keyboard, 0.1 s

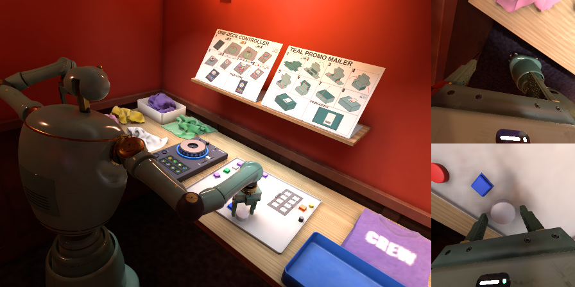R 201 793 851, 0 100 0, 97 0 25, 70. L -706 627 1382, -1 100 0, 90 1 -43, 110. Base. Camera 826, 5 49 87, 99 -11 0

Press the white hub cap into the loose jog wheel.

-
